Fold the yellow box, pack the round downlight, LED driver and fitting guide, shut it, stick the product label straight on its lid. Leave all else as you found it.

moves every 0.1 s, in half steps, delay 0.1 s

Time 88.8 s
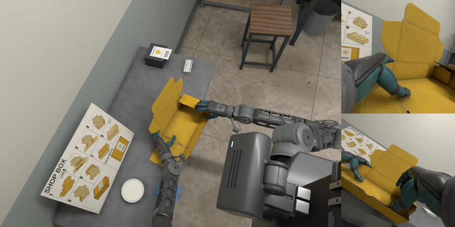C563 R520774385436575517430434527052t516511625i521576625m504579626r488576621e652745340 L475787365523556579579538451071t525495625i520408626m504409625r487413622e479728235

R501508502498500492500 Lt491494500i501506500m500503500
R496500501491504478500 L508510498t492478499i501515500m500508500
R494492502486508467500 L507510496t494462494i501524499m500512499
R494488500484510461500t500498500i500502500m500497500r500502500 L507510496t497464492i500522498m500511499
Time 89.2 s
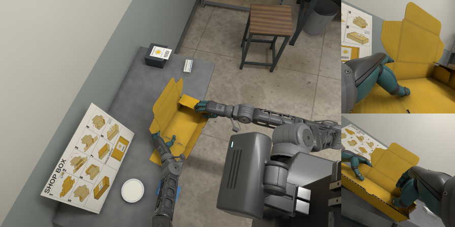C563 R520775385441579516426439529038t515523624i520573625m504580625r488572621e650747339 L475788364523556579579537451061t522488625i520413625m504412625r487413622e479728235

R494488500484508461500t500494500i501504500r500505500 L508508498t497517500i501494500m500499500r500501500
R494486502484508461500t500493501i501505500m500501501r500505500 L504506501t497531503i501481500m500494501r501500500
R494488502486508469500t500494501r500504500 L500506500i501478500r500500499
R496492501492506481500i500502500 Lt496521501i501486499r500499500
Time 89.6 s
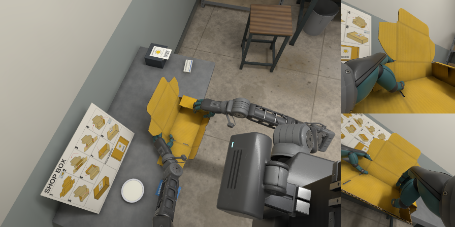C563 R520773384465593509415464539043t515519624i521576625m504577625r488576621e641755343 L476789364522557579578538451042t519475623i521420626m504417625r488413622e479729235

Rt500499500m500501500 L505508496t493520500i501492499
Lt491522500
L504502499500500500500t490523500i501500500r500501500
R502500499 Lt489524499i500502500
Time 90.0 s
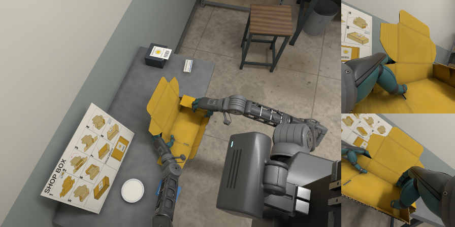C563 R519772385473596507414472542048t515516624i521578625m504579625r488578621e637756347 L475788364522556580578538451057t521482624i521406625m504414625r488412622e479729235

Lt488523498i500503501
Lt487521497i500504501
Lt486520497i500504501
Rt500499500i500501500m500501500r500502500 Lt485520496i501504500
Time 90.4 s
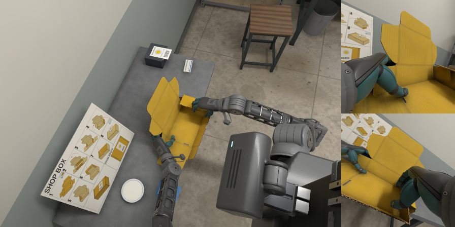C563 R519771385473596507414472542048t515516624i521578625m504579625r488578621e637756347 L474787365522555580579538452064t520491625i521410625m504414625r488413622e479729235

R503498495496502493500t500497500i500503500m500503500r500503500 L511516495t484519496
R502494493492508481500t500499500i500501500m500502500r500501500 L517524493495504504500
R502492493492510480500t500495500i500504500m500506500r500504500 L516526491493504504500t483518496
R504494493494508487500t500499500i500501500m500503500r500501500 Lt482518495
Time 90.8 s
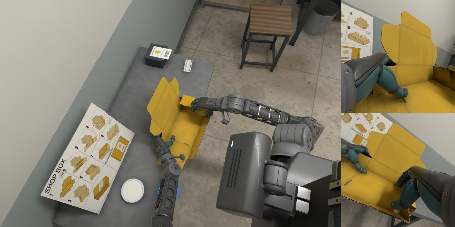C563 R519771384480598505413480546051t515514624i521580625m504581625r488580621e635756350 L475787364522555580579538452062t520491625i522414625m504414625r488413622e479729235

R508500491496506495500t500494500i500506500m500506500r500507500 Lt481518495
R508504491498506499500t500499500i500501500m500499500r500503500 Lt480516495i500501500
R506504492498506499500t500493500i500507500m500504500r500509500 Lt480513495
R506502492498506499500t500499500i500501500m500499500r500504500 Lt480512496i499501500
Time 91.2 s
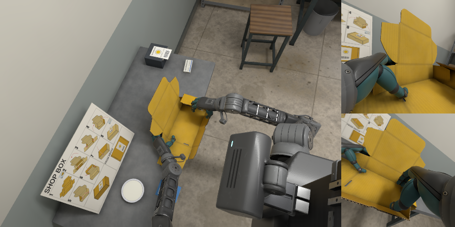C563 R520770383483599504415484551060t515510624i521584625m504585625r488586621e633757353 L475788364523556580579537451060t520489623i522414625m504414625r488413622e479728235

R506502494498506499500t500493500i500507500m500507500r500511500 Lt479511496
R505504494498506499500m500505500 Lt478512496
R505504494r500507500
R503502495m500501500r500502500 Lt478512497
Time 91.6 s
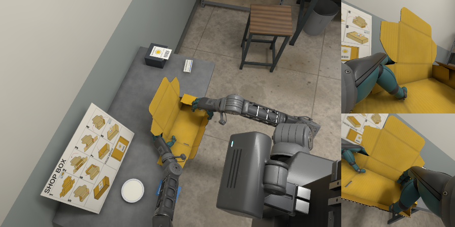C563 R521770383485599503417485554072t515503625i521591625m504591625r487596621e632758352 L476788364523556579579537451058t519487622i520414625m504414625r488413622e479728235

R503504495504502505500t500498500i500502500m500502500r500501500 Lt478512497
R502510493511502515500i500501500m500501500r500499500 Li501500500
R503516491516504524500t500497500i500502500m500503500r500500499 Lt478512497
R506518492516504526500t500499500m500501500r500499500 Li501499500
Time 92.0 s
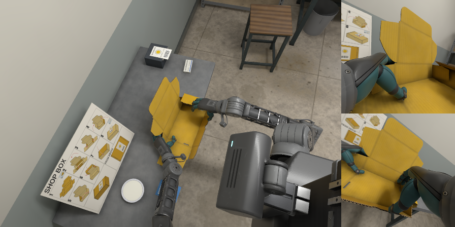C563 R520771383478597508419477554076t515501624i521592625m504592625r487598621e634758348 L476788365523556579579537451059t518488621i521414625m504414625r488413622e479728235

R505518494516504526500t500498500i500503500m500503500r500501500
R503520495518502526500t501499500i500502500m500501500r500499500
R502526493519504528500t501500500i500503500m500503500r500501500
R500528494519504528500t503505501r501500500e516498420
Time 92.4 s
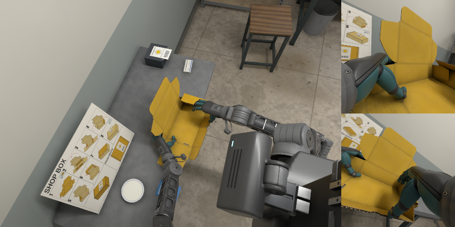C563 R521773382462590519426458552090t512490623i521595625m504595625r487599621e640759332 L476788365523556580579537451058t518487621i521413625m504414625r488413622e479728235

R495526497516504524500t504510502e509498441
R490518501t507514503r500498501e501500468
Rt506515504i499496500m500498500e495506483
Rt505515504i499495501
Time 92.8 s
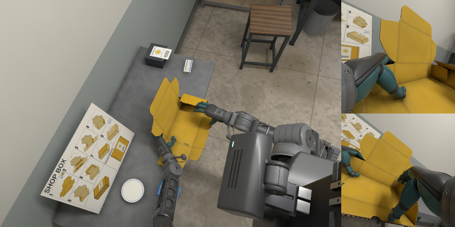C563 R522775382454585526431447550094t510487622i521597625m504597625r488599621e643757322 L476788364523556580579537451057t517486621i521413625m504414625r488413622e479728235

hold
Rm500498500
Li500501500
hold
R486500508
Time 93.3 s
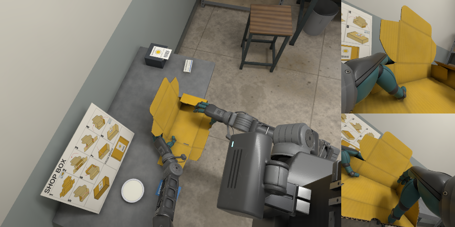C563 R521775382453584527432447550093t509485621i521592626m504594625r487598622e643757322 L476788364523556580579537451057t517486621i521413625m504414625r488413622e479728235

R476488518
R467480529
R464478532m500501500
R462480532t504522506 Li500500501
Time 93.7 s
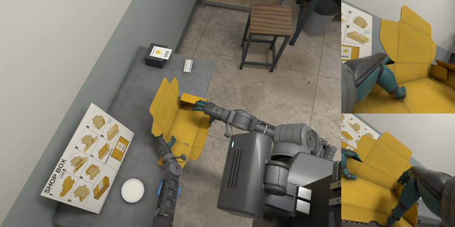C563 R519772384453585526431447550096t511481620i521592626m504593625r487598622e641759327 L476788364523556580579537451057t517486621i521414625m504414625r488413622e479728235

R463480530t502525506i500499500m500500501
R472468519t501510501i500498500m500499500r500499500
R483464512501500504500t500496499i500505499m500502500
R489474505
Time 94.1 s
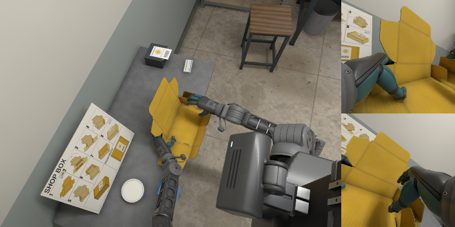C563 R512768390452583527433445550073t515504626i520591626m504594626r487598622e634763334 L476788364523556580579537451058t517487621i521414626m504414625r488413622e479729235

Rm500503500 Li501500499
hold
L503502497500500500500
Lt478513497i500499500
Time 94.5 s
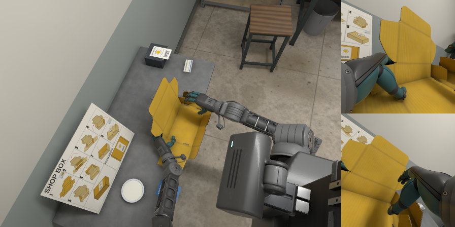C563 R510764391451583527433444549083t515498625i521596625m504596625r487597622e633763337 L476788364523556580579537451058t517487621i521414625m504414625r488413622e479729235

hold
Lt484511497
Lt485511497
Rt500499500m500501500r500501500 Lt486511497
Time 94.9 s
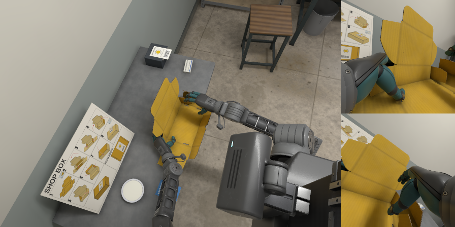C563 R510764390451583527433444549084t515498625i521597625m504596625r487597622e633763337 L476786365524554581580536452060t512489621i521414625m504414625r488413622e479729234

R497500490495498491500 L498518494495502506500t487512498
R492498481489492478500t500498500i500502500m500502500r500502500 L496526493493504511500
R490498474487490471500m500501500 L496528493t488512498
R493502471486490469500t500498500m500501500 L500526494494502508500
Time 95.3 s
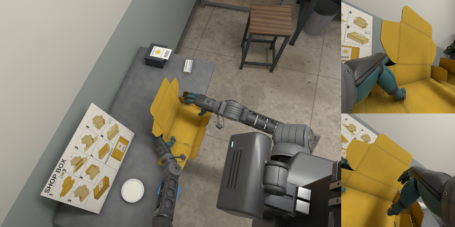C563 R510764388458588522427453549087t515496625i521598625m504598625r487598622e631763341 L475787364523556580579537451061t516490622i521414625m504414625r488413622e479729235

R494506466486490469500m500501500
R494506466486488469500t500499500i500501500m500502500r500501500 L504522493t482510498
R494506466486488469500 Lt481511498
R494506466486488469500t500499500i500502500m500502500r500502500 Lt480511498
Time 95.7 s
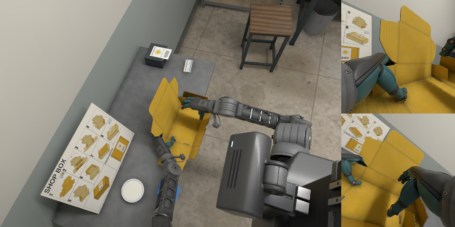C563 R509765382477597512416474547090t515494625i521599625m504599626r487599622e625760355 L475788364523557579578537450061t519490621i521414625m504414625r488413622e479728235

R494508466484490467500
R494508466484490467500t500498500r500502500 Lt479510498
R494508466486490469500i500501500m500501500
R494508466486488469500 Lt478510497
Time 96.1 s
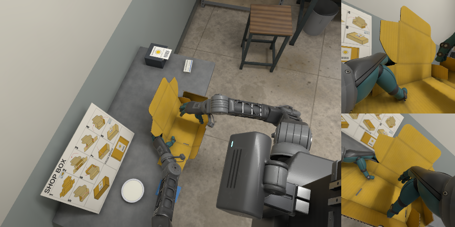C563 R508767375498600501409498542093t515492624i521601625m504601626r487601622e615757367 L475788364523557579578537450061t518490621i521414625m504414625r488413622e479728235

R497506476489492476500
hold
hold
hold
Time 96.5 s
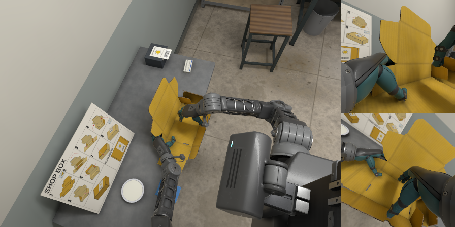C563 R508768371511599495408512538094t515492624i521602625m504601626r487602622e606756373 L475788364523557579578537450061t518490621i521414625m504414625r488413622e479728235

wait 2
R501502498
R499502496
Lt478510497
hold
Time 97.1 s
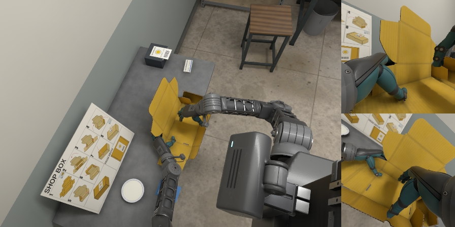C563 R508768371511599495408512538095t515492624i521602625m504601626r487602622e606756373 L475788364523557579578537450061t518490621i521414625m504414625r488413622e479728235

R501500498
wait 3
R498502501 L499522496 B498500500
R492502502 L495522497 B496500500
R489502503 L489522499t477510497 B493500500
R484500503 L485522500 B490500500
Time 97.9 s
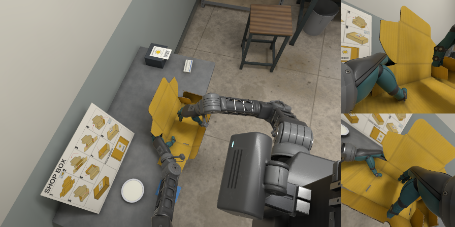C563 R507768371511599495408512538095t515492624i521602625m504601626r487602622e606756373 L475788364523557579578537450061t518490621i521414625m504414625r488413622e480728235

R480500504 L480522502 B488500500
R477500507 L476522503 B486500500
R473502508 L474522504 B485500500
R471502509 L472522504t477509497 B484500500
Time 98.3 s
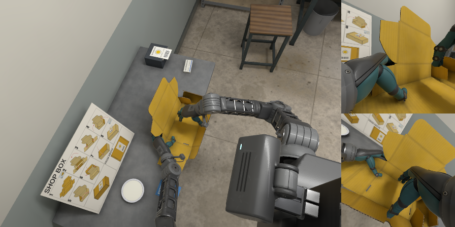C563 R507768371511599495408512538095t515492624i521602625m504601626r487602622e606756373 L475788364524557579578537450062t518490621i521414625m504414625r488413622e485729234

R471502509 L472522504 B484500500
R471500509 L472522504 B484500500
R473500508 L474522504e515510516 B484500500
R475500508 L475522501i501501500 B485499500
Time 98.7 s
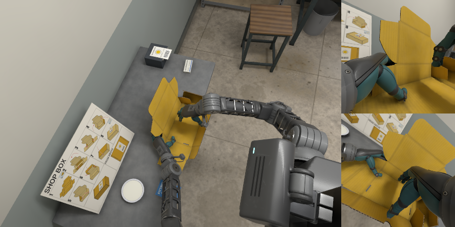C563 R507768371511599495408512538095t515492624i521602625m504601626r487602622e606755371 L475788364524557579578537450061t518490621i521414625m504414625r488413622e493731234

R479500506 L479522500 B487499500
R483502505 L484522501 B490500500
R486500502 L489522499 B492501500
R491502498 L493522496 B494500500
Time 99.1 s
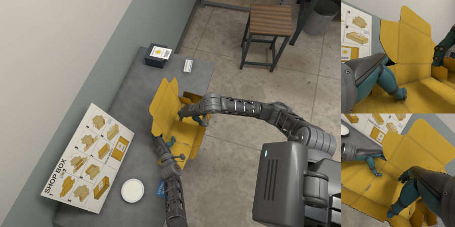C563 R508768371511599495408512538095t515492624i521602625m504601626r487602622e606755370 L475788364524557579578537450061t517490621i522414625m504414625r488413622e499731235

hold
Li499500500
hold
hold
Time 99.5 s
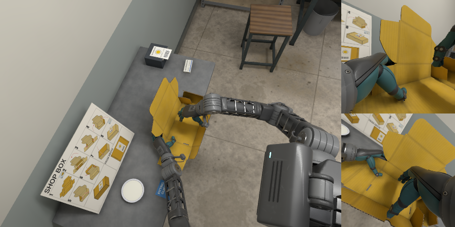C563 R508768371511599495408512538095t515492624i521602625m504601626r487602622e607755370 L475787364523557579578537450060t517489621i522414625m504414625r488413622e501731235

R502502499
hold
Li500499500
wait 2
R501500498 L501500498500500500500
Re497506503 Le495502497
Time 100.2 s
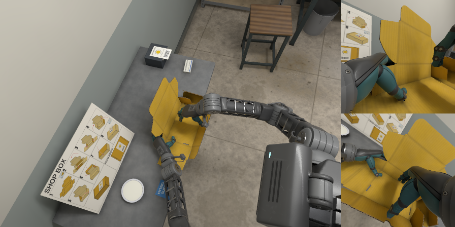C563 R508768371511599495408512538095t515492624i521602625m504601626r487602622e607755370 L475787364523557579578537450061t517489621i521413625m504414625r488413622e501731235

R501500498e491514505 Le490506495
Re488522508 Le485508492
Re486524508 Lt486509497i501500499e483508493
Re486524508 Le484506494
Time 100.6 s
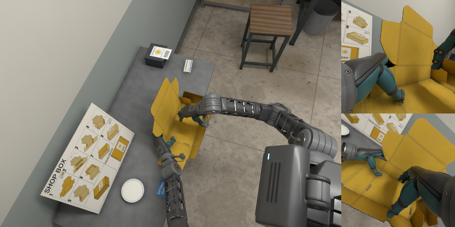C563 R508768371511599495408512538095t515492624i521602625m504601626r487602622e605758371 L476786365524555580579536451063t511491621i521413625m504414625r488413622e499732234

R501502498e487520506 L501512496t487509498e488506495
Re492514502 Lt488509498e493504498
Lt489509498i500500501
L503512495t490509498
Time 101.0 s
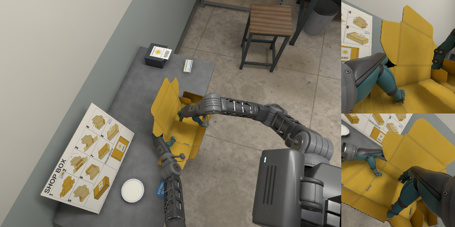C563 R508768371511599495408512538095t515492624i521602625m504601626r487602622e603762372 L475786365524555580579536451063t511492621i522414624m504414625r488413622e497733233

hold
Lt491509498
Lt492510498
Rt500498500i500501500m500502500r500502500
R512506492 Lt493510499
R526510482501498502500t501497499i500502499m500503499r500504500 Lt494510499i499500500
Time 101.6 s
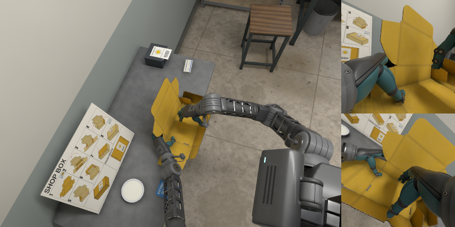C563 R508768371511599495408512538095t515491624i521602625m504602626r487602622e603762372 L475786365524556580579537451063t512492621i521414625m504414625r488413622e497733233

R536514474m500502500
R536516474501498502500t500499500m500502500 Lt494509499
R524532482 Lt495510499
R512554492 Li500501500
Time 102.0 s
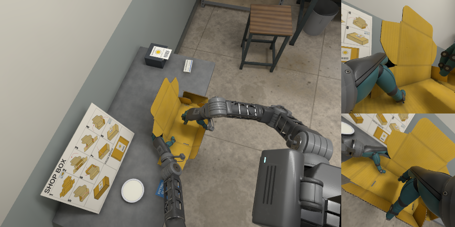C563 R513770367510599496408511537096t515489623i521600626m504605625r487606622e609763370 L475786365524556580579537451064t512492621i520413625m504414625r488413622e497733233

R503570497 Lt496510499
R501572498t500501500i500503499m500498500r500498500
R494558502 Lt496510499
R485538505t500504501i500501500m500497500r500497500 Lt496510499i501500500
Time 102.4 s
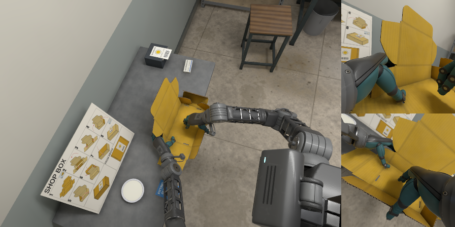C563 R514781366510599496408511537096t515489623i521600626m504605625r487606622e615766367 L475786364524556579579537451063t513492621i520414625m504414625r488413622e497733233

R478524509499500498500t500508502m500499500r500494500
R476522509t500514503i500499500m500499500 Lt497510499
R481526508t500513503i500497501m500498501
R489528503499500498500t500511502i500496501r500498500
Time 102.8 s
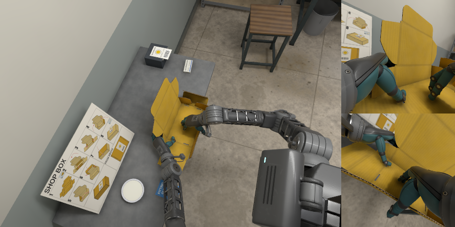C563 R511788368511599495408512537091t515495625i521600626m504603625r487600622e613767366 L475786364524556579579537451064t514493621i521414625m504414625r488413622e497733233

R494528502t500507500m500500501r500497500
R498528501t500503500m500503500 Lt497509500i500499500
R500526500498500492500
R500526500
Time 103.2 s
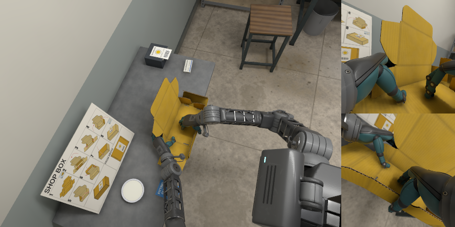C563 R508788369509600497407509537076t515503626i520595627m504593625r487597622e612767366 L475786364524556579579537451065t514494621i521414625m504414625r488413622e497733233

R498526501495500489500 Lt497509499
R496526501
hold
R498526501497500489500
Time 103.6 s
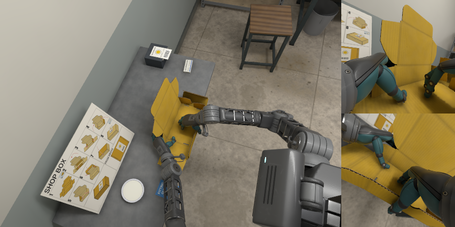C563 R507788369509600496407510536080t515499625i520593628m504596625r487596622e611767366 L475787364524556579579537450066t515494621i521413625m504414625r488413622e497733233

hold
hold
L503500497t496510499i499499500m500498500r500498500
L503492497t496511499i499497500m500497500r500497500e496498493
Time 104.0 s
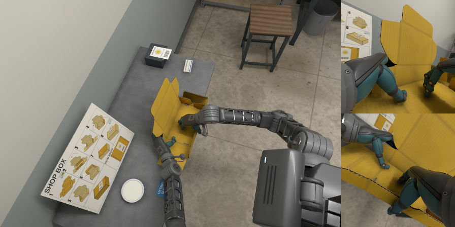C563 R507788369509600496407509536081t515498625i520592628m504597625r487596622e611767366 L475787364524556579579537450066t516494621i521413625m504414625r488413622e497733233

L501486498m500497500e494494494
L501484498i500497500e494490494
L507486496497498505500t499502501i501500500e490480495
L518496490495496506500t502488504i500505500m500502500
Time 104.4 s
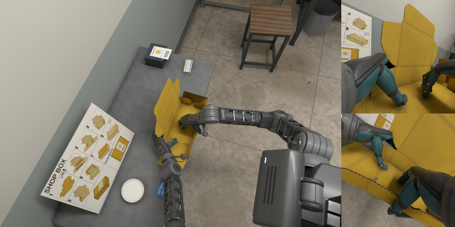C563 R507788369509600496407509536081t515498625i520592628m504597625r487596622e610767366 L476785364524556579579537450078t512504621i520410625m504411625r488411622e496732232

L524504484492494507500t503478504i500510500m500505500
R502526499 L526508484492494509500t503473502i500512500m500506500
L526508482492492509500t501502500i500495500m500498500
L526510484494494506500i501490500
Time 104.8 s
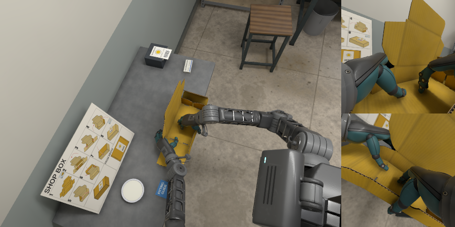C563 R507788369509600496407510536081t515499625i520593628m504598625r487596622e610767366 L480785361519560578579538452053t515485625i521419625m504415625r488411622e493726231

L521508487495496504500i501490500
L510506493i501497500
L507514496
L505524496499500502500i501504500
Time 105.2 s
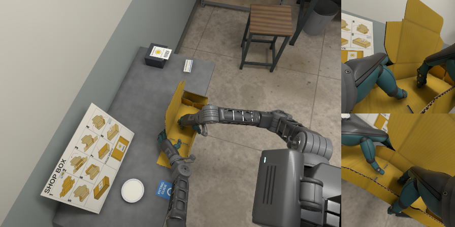C563 R507788369509600496407510536081t516499625i520593628m504597625r487596622e610767366 L483786360515562577580538453072t515495624i521404625m504411625r488411622e493723232

L505532496i500506500
L508536498i500507501e510536499
L504532501t492504500i500506501e511540497
L503526503t488507500i500506501e511534501
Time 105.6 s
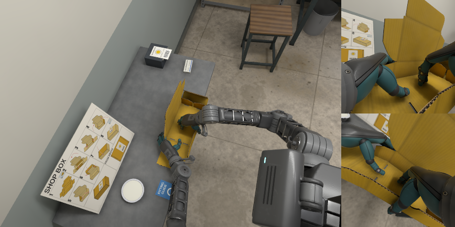C563 R506788369509600496407510536081t515499625i520593628m504597625r487596622e610767366 L482788359515562577580538453067t524491624i521407625m504411625r488411622e493726231

L503524503t486508500i500506501
Lt484508500
Lt483509499i500504500
Lt481509499
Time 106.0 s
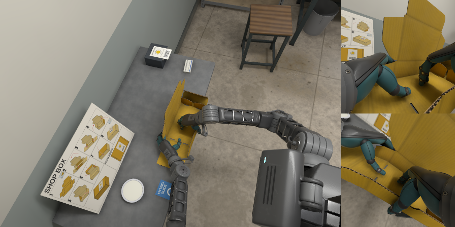C563 R506788369509600496407510536081t515499625i520593628m504597625r487596622e610767366 L481788359516562577580537453067t527493624i521411626m504411625r488411622e493728230

Lt479509499
L509526502t477509499
L509530502t475509498i500502500
R504522499 L509534502t473510497i500501500
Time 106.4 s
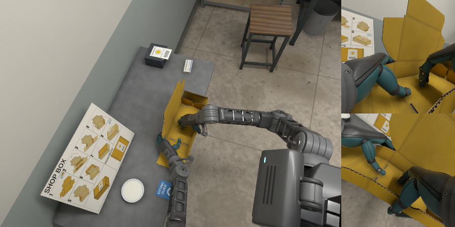C563 R506788369509600496407510536081t515499625i520593628m504597625r487596622e610767366 L481788360516562577580537453067t526494625i521412625m504411625r488411622e493728230

R506516498 Lt472510497
R507510496497502490500 Lt470510496i500501501
R509502495498502492500 Lt469509496i500501501
R509496495 L512534498t468509496
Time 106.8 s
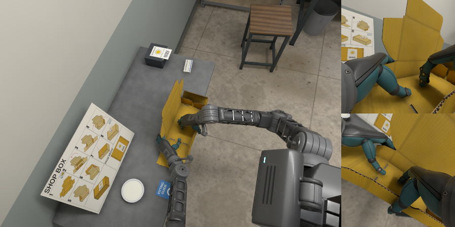C563 R507788369510599496408511537081t515500625i520594627m504599625r487596622e610767366 L481788360517562577580536453069t526495625i521412625m504411625r488411622e493728230

R509490495497500497500i501501499m500499501r500499500
R507484496 Lt467509495
R509482495500502500500t500497499i500502499r500501500 Lt465509494
R517472501504504507500t500492499i500503499r500504500 Lt464509494i500501500
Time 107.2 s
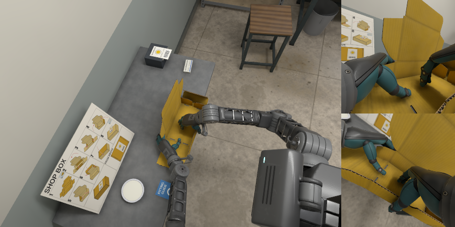C563 R508786369511599495408512537079t515504626i521595627m504599626r487595622e610767367 L481788360517562577581536453070t525495625i521411626m504411625r488411622e493728230

R532454509510510518500t500491498i500503499m500501499 Lt465509494
R546438520515514529500t500493499i500503499r500504500 Lt465508494
R549434525516516533500m500501500 Li501501500
R551442537514516531500t500497500i500502500m500502500r500502500 Lt465507494
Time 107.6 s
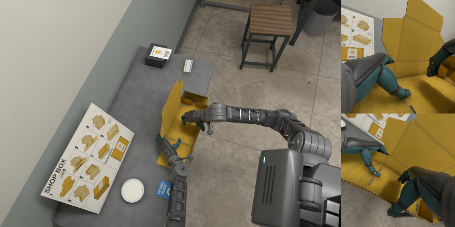C563 R512777371499600501410499543089t515495624i521599625m504599625r487600622e617766367 L481788360517561577581536453070t524496624i520411626m504411625r488411622e493728231

R550454556513518528500
R551466570512518526500t500498500i500502500m500502500r500502500 Lt466507493
R550472577511518524500i500501500 Li502501500
R549478579510518520500i500501500 Lt468507494
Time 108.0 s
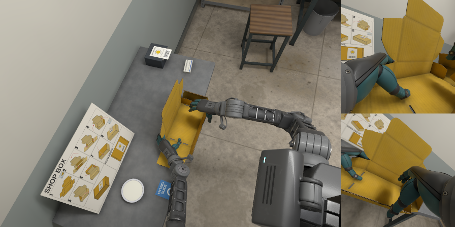C563 R520767382480597511418477552095t515492624i521602625m504601625r487602622e632766362 L481788360518561577581535453069t523495624i520411625m504411625r488411622e493728230

R548484582507516517500m500501500 Lt466506493
R544498583500512506500t500503501i500497501m500499500r500498500
R540518584491506490500t500510502i500493501m500497500 Lt470507494i501502500
R529530567487502483500t500505501i500497501m500499500
